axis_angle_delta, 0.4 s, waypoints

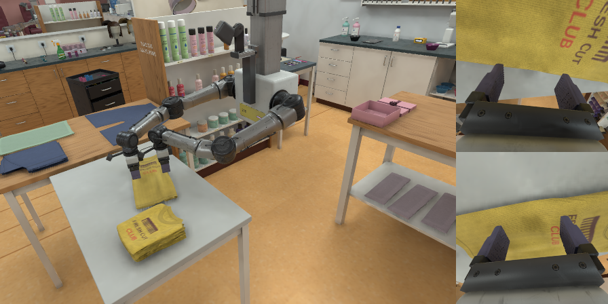R 710 -139 64, -1 0 -100, -28 -96 0, 85. L 575 -98 64, 0 0 -100, -28 -96 0, 86. Base. Camera 989 1085 831, -48 -71 -51, -81 58 -5

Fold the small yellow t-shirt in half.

right position: 0.0 0.0 -1.5; rotation: -0.13 0.99 -0.05 0.1
left position: 0.0 0.0 -1.5
base: 0.0 0.0 0.0
